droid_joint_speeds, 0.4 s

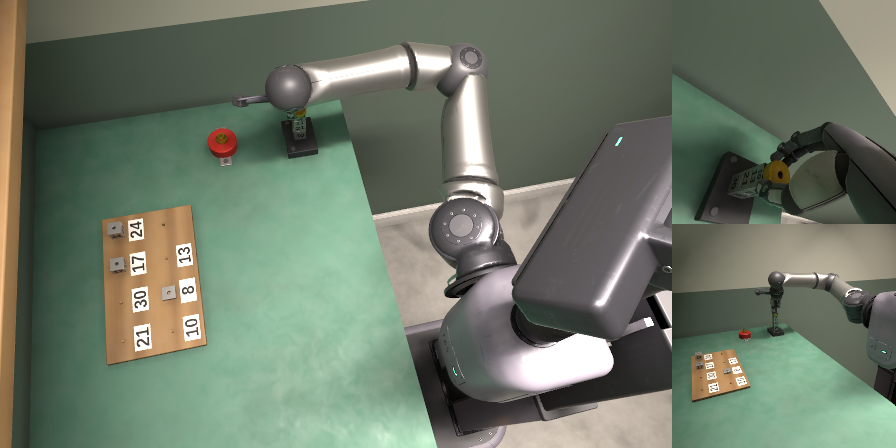R joints 64 112 124 115 -112 -111 112, 270 -519 110, 0 0 -100, -39 -92 0, 24, tips 17 21 104, 20 55 105, 5 60 106, -8 35 48. Torso joints 715. Base. Camera 367 80 902, -13 -39 -91, -97 23 5

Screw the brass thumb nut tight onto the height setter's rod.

[0.46, 0.64, -0.46, 0.17, 0.35, 1.49, -2.27, 0.72, -0.010, 0.009, 0.003, -0.002, 0.001, 0.001, 0.000, -0.004, -0.002, 0.000, -0.004, 0.021, 0.000, 0.000, 0.000, 0.000]
